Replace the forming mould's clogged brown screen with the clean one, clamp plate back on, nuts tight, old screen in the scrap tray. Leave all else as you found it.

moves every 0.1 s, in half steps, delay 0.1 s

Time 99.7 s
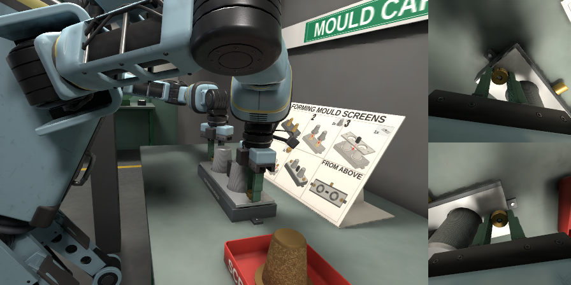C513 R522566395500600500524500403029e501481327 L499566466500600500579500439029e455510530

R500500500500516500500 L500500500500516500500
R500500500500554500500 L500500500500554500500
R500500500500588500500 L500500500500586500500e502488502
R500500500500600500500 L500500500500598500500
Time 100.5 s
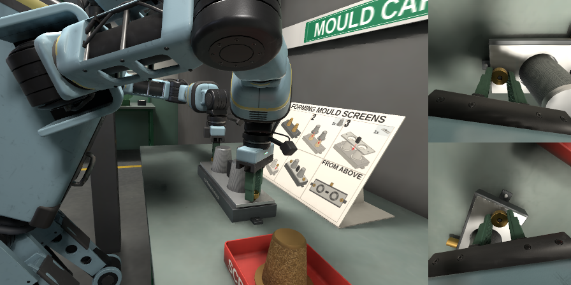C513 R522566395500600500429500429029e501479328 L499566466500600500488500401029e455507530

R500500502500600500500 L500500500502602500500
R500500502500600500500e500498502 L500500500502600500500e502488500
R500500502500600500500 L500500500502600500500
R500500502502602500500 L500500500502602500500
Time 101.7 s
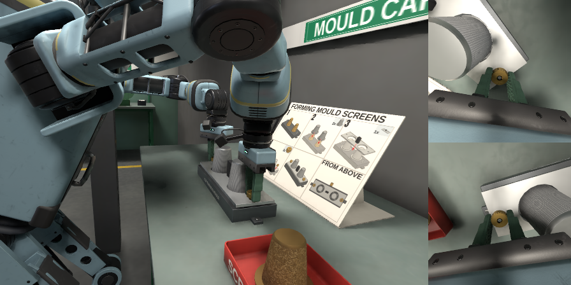C513 R522566395500600499492501600029e501476330 L498566466500600500433500574029e455502530

R500500500502598500500 L502500500500598500500
R500500500502592500500e500498500 L502500500500592500500e500492500
R500500500502584500500 L502500500502584500500
R502500500500574500500 L502500500502574500500
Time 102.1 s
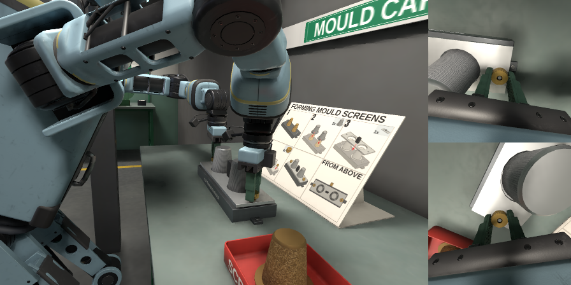C513 R522566395500600500559500581028e501474330 L499566466500600500496500600029e456501530

R502500500500564500500 L500500500500564500500
R500500500500550500500 L500500500500550500500
R500500500500538500500 L500500500500538500500
L500500500500520500500
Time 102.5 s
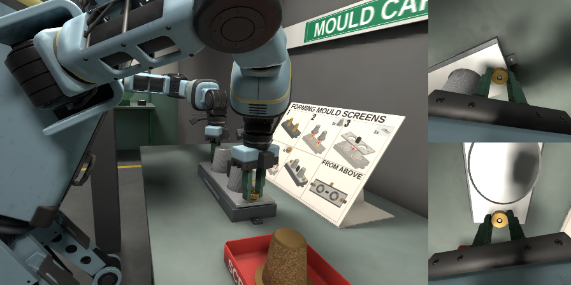C513 R522566395500600500588500547028e501473331 L499566466500600500540500592029e455502530

R500500500500508500500
hold
hold
R500500500500502500516 L500500500500504500516
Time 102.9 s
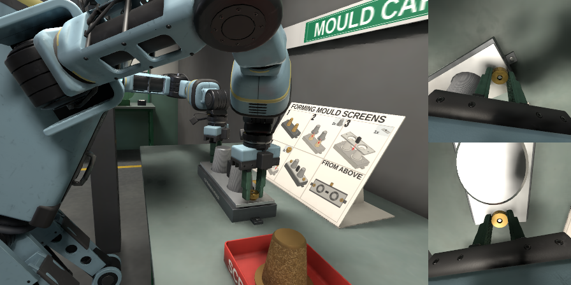C513 R522566395500600500589500545028e501473331 L499566466500600500542500591029e455502530

hold
hold
hold
R500494500 L500492500
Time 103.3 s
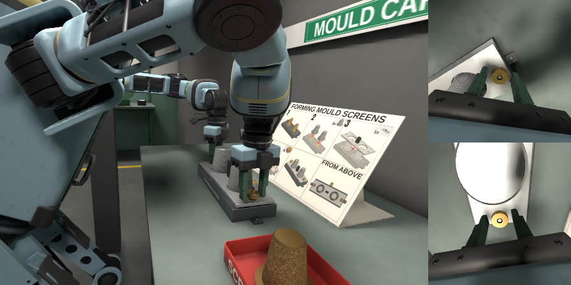C513 R522566395500600500590500544044e501473331 L499566466500600500543500590044e455502530

R500474500e494496489 L500474500
R500450500 L500450500e500466502
R500428500 L498424500
R499412496 L495408503
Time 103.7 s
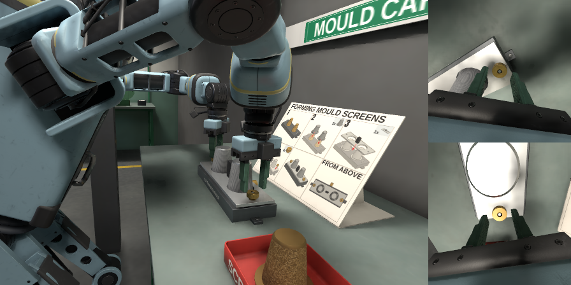C513 R522556395500600500590500544044e499469329 L499556466500600500543500590044e455495530

R494408485 L484406512
R491414468 L472412524500498500500
R486426447e457490440 L457426539e463458538
R485438433 L445442550502498502500
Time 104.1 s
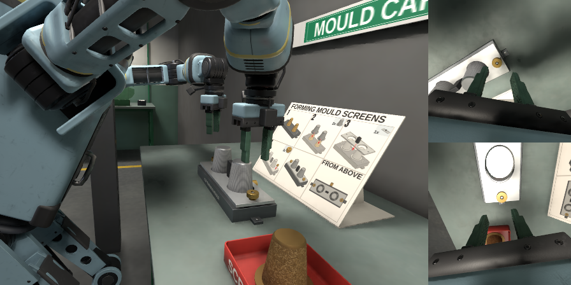C513 R520537388500600500590500544044e491464319 L493537471501600500543500590044e450486536

R482448424 L438450557502496502500
R483460430 L443460551
R487472445 L457472541
R492482464 L473484526
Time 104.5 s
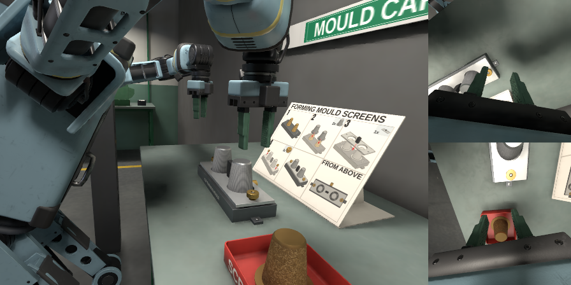C513 R517527373500600500590500544044e481466306 L480527483500600500541500591044e439483546

L488492512
R501500496
hold
hold
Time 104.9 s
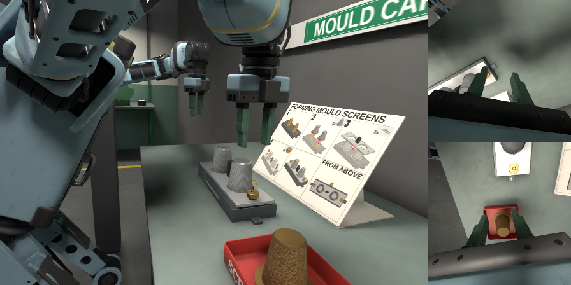C513 R517527372500600500590500544044e480467304 L480527484500600500541500591044e437482547

hold
hold
hold
hold
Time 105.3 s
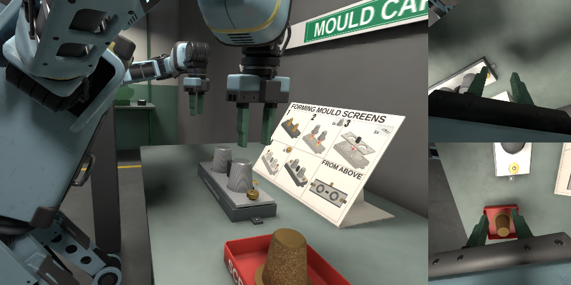C513 R517527372500600500590500544044e480467304 L480527484500600500541500591044e437482547

hold
hold
hold
hold
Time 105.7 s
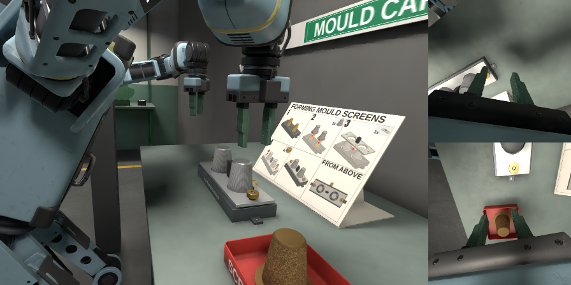C513 R517527372500600500590500544044e480467304 L480527484500600500541500591044e437482547

done
